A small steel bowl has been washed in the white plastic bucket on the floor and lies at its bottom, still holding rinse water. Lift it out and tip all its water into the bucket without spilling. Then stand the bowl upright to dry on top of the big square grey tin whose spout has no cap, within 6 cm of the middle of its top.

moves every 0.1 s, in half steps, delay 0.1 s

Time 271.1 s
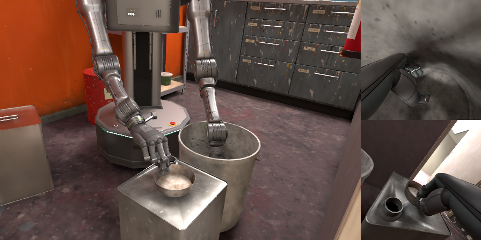C525 R491628422529588463556453432000t517548647i529562649m506563649r488551567l474549561e420573530 L540681466493597523474476593061t517484648i525406649m505405649r485405644l468403630e531574548

hold
hold
hold
hold
hold
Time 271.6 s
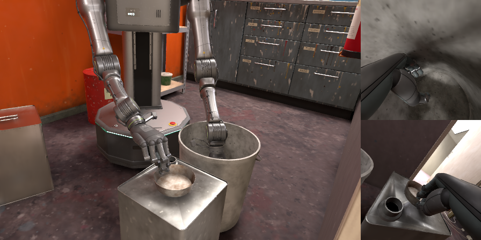C525 R491628422529588463556453432000t517548647i529562649m506563649r488551567l474549561e420573530 L540681466493597523474476593061t517484648i525406649m505405649r485405644l468403630e531574548

hold
hold
hold
hold
hold
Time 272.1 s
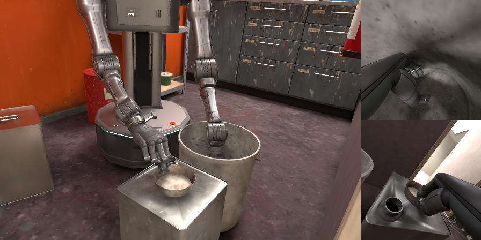C525 R491628422529588463556453432000t517548647i529562649m506563649r488551567l474549561e420573530 L540681466493597523474476593061t517484648i525406649m505405649r485405644l468403630e531574548

Rt504528488i494481491m500484491 L500494506
Rt501511496i498493497m500494497 L500490508
Rt500501500i499501500m501500500 L501482513
Rt500501500i499503501m501501500 L502474517
R498500504t500500499 L504458521
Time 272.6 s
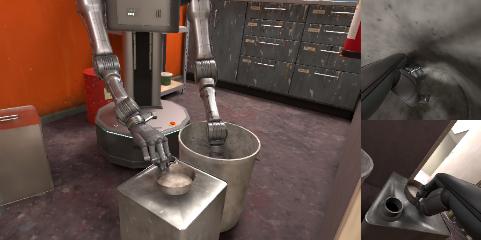C525 R491628422529588463556453432000t517546648i529563649m506566650r488551567l474549561e420573530 L541680467494597523474476593061t517484648i525406649m505405649r485405644l468403630e531578553

R497496506t500499499i500501499m500500499 L505442523497500500500
R496488507t500498499i499502499m500501499 L505420523496502498500
R496478507t501494500i501510500m500506499r500499502l500499502 L504404521496504498500
R493468510t501490501i499512500m501510500r501496504l501497504 L502386517493504498500
R490460512500498500500t501489501i499512500m501512501r500498507l501498506 L502376514493504498500
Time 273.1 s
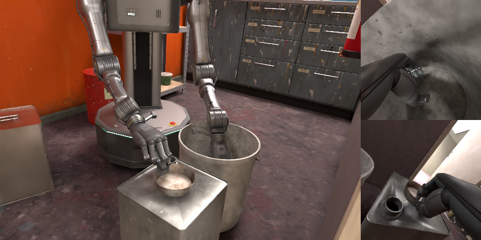C525 R490626423529588463556453432010t517542647i530570649m506570648r488550568l474549562e420574532 L542665471495598520474479594061t517484648i525406649m505405649r485405644l468403630e531586569

R483452517t501489501i499510500m501511501r500499504l501499503 L503368511489504497500
R477446522t500489500i500510500m501511500r500500503l500500502 L503366511486506497500
R468440527501498501500t500489500i500510500m501510500r500500502l500500502 L504366513480506497500
R461436534t500489500i500510500m501511500r500500502 L504366516476506495500
R452432540503496500500t500491500i500509500m500509500r500500502l501500502 L504368521472504494500
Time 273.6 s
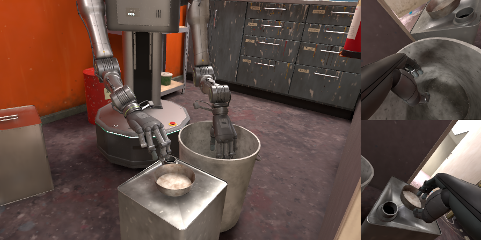C525 R486616427529589464557454432045t518524648i529587649m507588649r488548574l474547567e418579540 L543638473498600509477490597061t517484648i525406649m505405649r485405644l468403630e533590579

R447430542504494502500m500505500r500500502l501500502 L505370526469504494500
R442430547504494502500r500500503 L506374530465502492500
R442428547504494502500l500500502 L506380536465502492500
R446434545504494502500r500500502 L506390538463502491500
R451438541 L506400538465502492500
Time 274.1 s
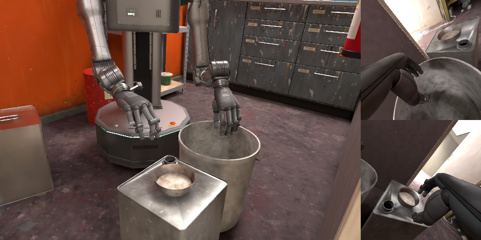C525 R474601436529590467560456433059t518517648i529594649m508595649r488548578l475547570e412584547 L544611478503599485479516597061t517484648i525406649m505405649r485405644l468403630e533593592

R460450533503496503500 L505418534469500494500
R465460527 L505434528473500495500
R475470518501496501500 L502452520480500497500
R484480512 L501468513487500498500
R491488508 L500482508
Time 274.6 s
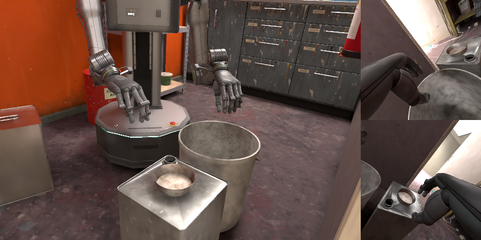C525 R467592443529591469562458434060t518517648i529594649m508595649r488548579l474547571e408586548 L545596484507593465481536591061t517484648i525406649m505405649r485405644l468403630e534594602

R496494504
L501496501499500499500
L500496500
hold
hold
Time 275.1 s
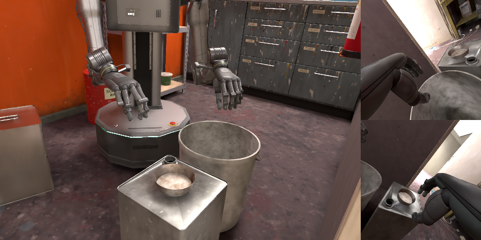C525 R466591443529591469563458434060t518517648i529594649m508595649r488548579l474547571e408586548 L546594484508593463481537591061t517484648i525406649m505405649r485405644l468403630e534594602

L499498501
hold
L497500500
hold
hold
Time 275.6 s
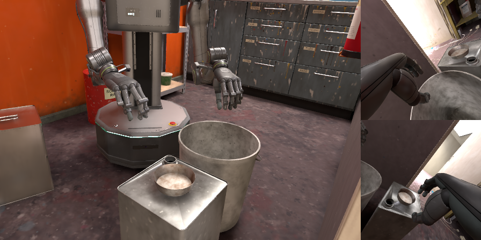C525 R466591443529591469563458434060t518517648i529594649m508595649r488548579l474547571e408586548 L546594484508593463481537591061t517484648i525406649m505405649r485405644l468403630e534594602

hold
hold
hold
hold
hold
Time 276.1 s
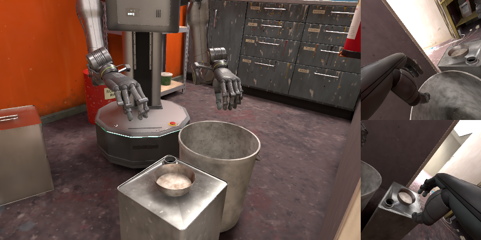C525 R466591443529591469563458434060t518517648i529594649m508595649r488548579l474547571e408586548 L545594484508593463481537591061t517484648i525406649m505405649r485405644l468403630e534594602

hold
hold
hold
hold
hold
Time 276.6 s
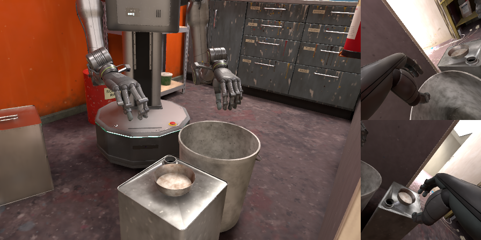C525 R466591443529591469563458434060t518517648i529594649m508595649r488548579l474547571e408586548 L545594484508593463481537591061t517484648i525406649m505405649r485405644l468403630e534594602

hold
hold
hold
hold
hold
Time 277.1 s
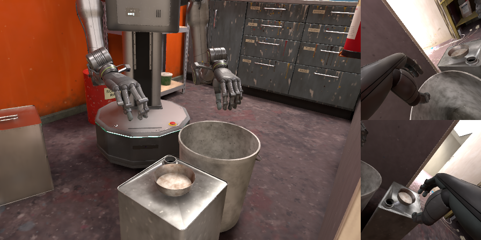C525 R466591443529591469563458434060t518517648i529594649m508595649r488548579l474547571e408586548 L545594484508593463481537591061t517484648i525406649m505405649r485405644l468403630e533594602

hold
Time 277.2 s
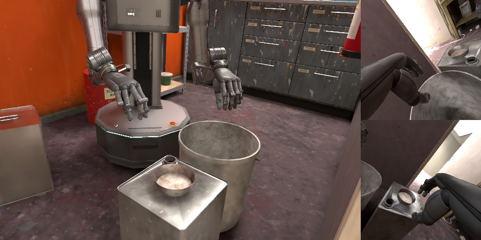C525 R466591443529591469563458434060t518517648i529594649m508595649r488548579l474547571e408586548 L545594484508593463481537591061t517484648i525406649m505405649r485405644l468403630e533594602

hold
hold
hold
hold
hold
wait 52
done
